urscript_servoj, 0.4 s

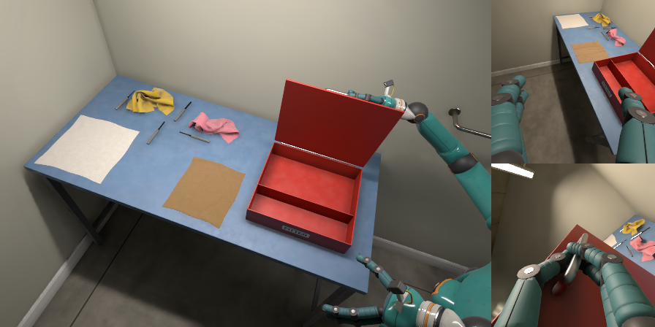R joints 73 68 -13 88 89 -27 126, 711 -273 417, 84 53 15, 46 -52 -72, 0, tips 0 -6 144, 12 0 143, -12 2 144. L joints 125 102 -47 135 -90 89 -25, 436 264 382, 82 -1 -57, -1 -100 0, 126, tips 0 75 145, 12 -74 147, -12 -74 147. Torso joints 416. Base. Camera 528 583 1053, 33 -51 -79, -78 -62 7
servoj([1.2751, 1.1889, -0.2237, 1.5399, 1.5548, -0.4641, 2.2013]) # right
rq_move(255) # right
set_thumb([0.000, -0.006, 0.144]) # right
set_index([0.012, 0.000, 0.143]) # right
set_middle([-0.012, 0.002, 0.144]) # right
servoj([2.1757, 1.7756, -0.8180, 2.3555, -1.5737, 1.5605, -0.4292]) # left
rq_move(0) # left
set_thumb([0.000, 0.075, 0.145]) # left
set_index([0.012, -0.074, 0.147]) # left
set_middle([-0.012, -0.074, 0.147]) # left
set_torso([0.416])
set_base([0.000, 0.000, 0.0000])

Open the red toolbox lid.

servoj([1.2448, 1.1516, -0.1281, 1.4107, 1.7018, -0.4987, 2.0408]) # right
set_thumb([0.000, 0.011, 0.134]) # right
set_index([0.012, -0.008, 0.140]) # right
set_middle([-0.012, -0.009, 0.139]) # right
servoj([2.1774, 1.7750, -0.8171, 2.3560, -1.5728, 1.5626, -0.4281]) # left
